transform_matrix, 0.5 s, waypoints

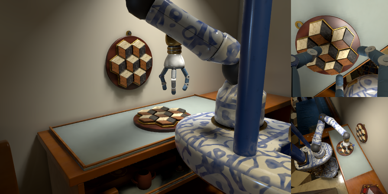R 414 -57 145, 0 0 -100, -96 -27 0, 81, tips 0 -48 146, 42 25 147, -42 24 147. Base. Camera -343 622 374, 79 -55 -25, -58 -82 -3
matrix: 0.268 -0.963 -0.003 0.414 -0.963 -0.268 0.002 -0.057 -0.003 0.002 -1.000 0.145; gripper: 0.081; thumb: 0.000 -0.048 0.146; index: 0.042 0.025 0.147; middle: -0.042 0.024 0.147
base: 0.000 0.000 0.000

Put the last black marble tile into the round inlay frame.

matrix: 0.236 -0.972 -0.004 0.415 -0.972 -0.236 -0.002 -0.064 0.001 0.004 -1.000 0.149; thumb: 0.000 -0.049 0.146; index: 0.042 0.024 0.147
